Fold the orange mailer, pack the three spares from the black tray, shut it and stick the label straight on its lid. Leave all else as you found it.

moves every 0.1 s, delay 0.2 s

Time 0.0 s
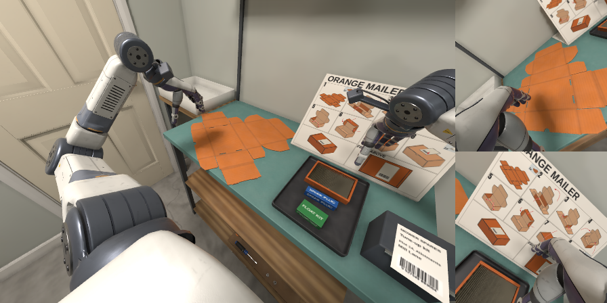C542 R600574333500600500569500572096t515488623i521606624m504606625r487607622l472604602e613543239 L464563370500600500431500428096t515512623i521394624m504394625r487393622l472396602e396571321 E544542

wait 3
Re500499500 Le499499498
L500501500
R500501500e501496499 Le499498496
Re501497500
Re501494499 Le498495495
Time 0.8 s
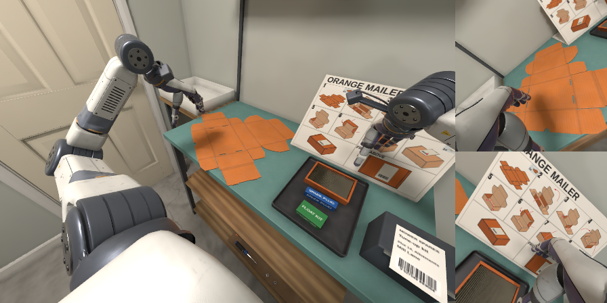C542 R600575333500600500569500572096t515488623i521606624m504606625r487607622l472604602e613543239 L464564370500600500431500428096t515512623i521394624m504394625r487393622l472396602e396571321 E544542

Re501495499 Le498496495
Re501493499 Le498495494
Re501494499 Le498494493
Re501493499 Le498493492
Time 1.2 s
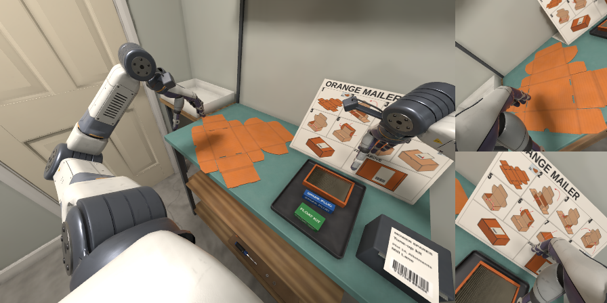C542 R600579333500600500569500572096t515488623i521606624m504606625r487607622l472604602e614546238 L464569370500600500431500428096t515512623i521394624m504394625r487393622l472396602e395574319 E544542

Re501492499 Le498493492
Re501491499 Le498493492
Re501491499 L500501500e497492491
Re501491499 Le497490490
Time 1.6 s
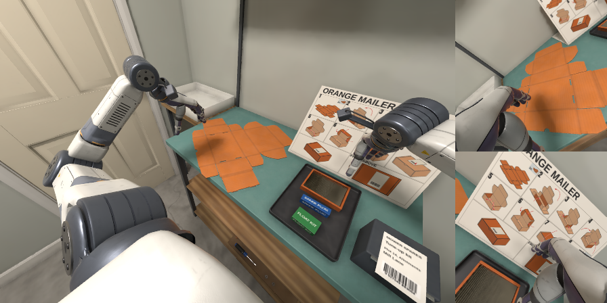C542 R600586333500600500569500572096t515488623i521606624m504606625r487607622l472604602e614550238 L464576370500600500431500428096t515512623i521394624m504394625r487393622l472396602e395578316 E544542

Re501490499 Le498489489
Re501488499 Le498488489
Re501489499 Le498488488
Re500489499 Le498488488
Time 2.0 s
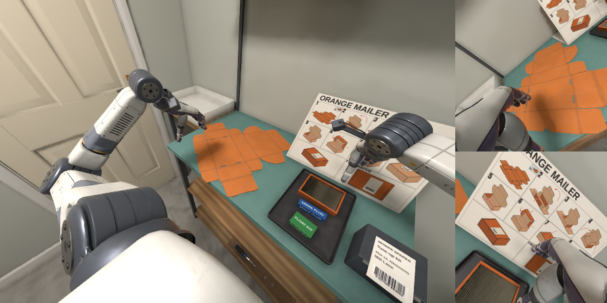C542 R600594333500600500569500572096t515488623i521606624m504606625r487607622l472604602e615554238 L464584370500600500431500428096t515512623i521394624m504394625r487393622l472396602e394583313 E544542

Re500488499 Le498487488
Re500488499 Le498486488
Re500488499 Le498485489
Re499489499 Le498486489
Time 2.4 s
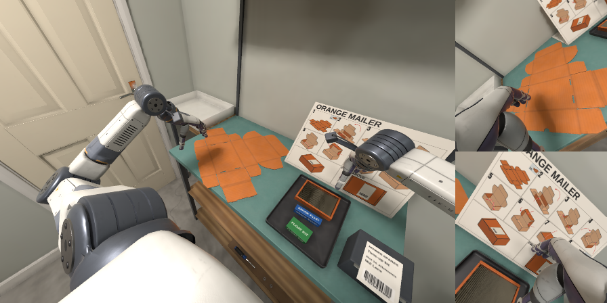C542 R600604333500600500569500572096t515488623i521606624m504606625r487607622l472604602e615559237 L464593370500600500431500428096t515512623i521394624m504394625r487393622l472396602e393587308 E544542

Re499489499 Le499486490
Re499489500 Le499486490
Re499489500 Le499485490
Re498489500 Le499485490
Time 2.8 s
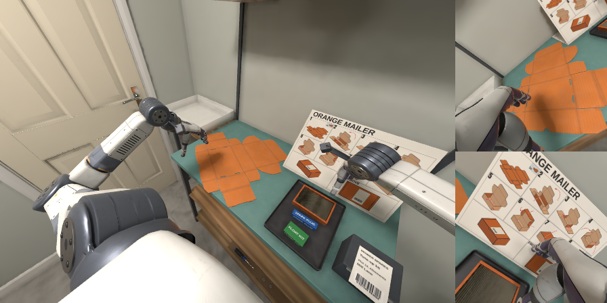C542 R600613333500600500569500572096t515488623i521606624m504606625r487607622l472604602e614563237 L464602370500600500431500428096t515512623i521394624m504394625r487393622l472396602e392590304 E544542

Re498489500 Le500485490
Re498488500 Le500483491
Re498489500 Le500483491
Re497489500 Le500483491
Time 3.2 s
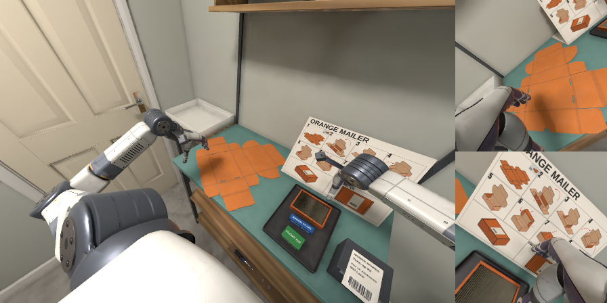C542 R600622333500600500569500572096t515488623i521606624m504606625r487607622l472604602e614568237 L464611370500600500431500428096t515512623i521394624m504394625r487393622l472396602e392593300 E544542

Re497488500 Le500483491
Re497488500 Le500483492
Re497489500 Le500483493
Re497489500 Le501484493
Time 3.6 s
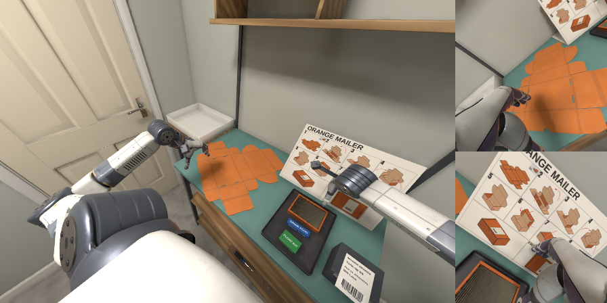C542 R600631333500600500569500572096t515488623i521606624m504606625r487607622l472604602e613573237 L464621370500600500431500428096t515512623i521394624m504394625r487393622l472396602e392596297 E544542

Re496489500 Le501484493
Re496490500 Le501484494
Re497491500 L500499500e501486495
Re497492500 Le501488496
